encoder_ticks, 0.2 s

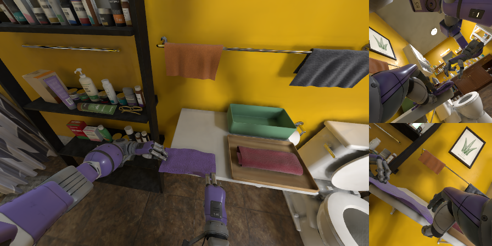R joints 25 33 -71 120 -74 -73 90, 359 -52 25, 69 0 -72, 72 0 69, 45, tips 15 17 124, 24 77 125, 6 77 125, -10 40 66. L joints 58 31 -38 40 141 -96 -119, 452 155 11, 0 -85 -53, 0 53 -85, 5, tips 15 -35 126, 25 -55 127, 7 -55 127, -10 -41 66. Torso joints 410. Base. Head 9 45. Camera 174 13 534, 70 11 -70, 16 -99 0
2332,2428,1239,3411,1208,1214,3078,45,15,17,124,24,77,125,6,77,125,-10,40,66,2706,2400,1619,2502,3657,958,692,5,15,-35,126,25,-55,127,7,-55,127,-10,-41,66,410,0,0,2048,2153,2556

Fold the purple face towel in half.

2332,2428,1239,3411,1208,1214,3077,45,15,17,124,24,77,125,6,76,125,-10,40,66,2704,2401,1620,2506,3657,960,694,0,15,-39,124,24,-51,125,7,-46,125,-10,-41,66,410,0,0,2048,2154,2556
